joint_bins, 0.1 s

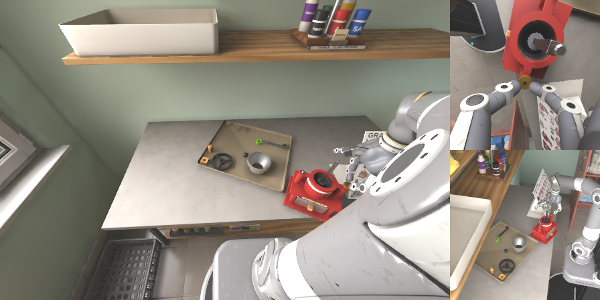R joints 28 -7 -21 118 -26 81 -57, 298 -296 1025, 0 0 -100, 97 -25 0, 14, tips 0 -20 176, 30 125 157, 0 17 178, -30 125 157. Torso joints 635. Base. Camera 19 153 1503, 68 -3 -73, -4 -100 0

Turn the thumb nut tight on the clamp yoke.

126 128 126 129 128 127 97 15 128 131 128 128 128 128 128 125 128 128 128 128 128 128 128 128
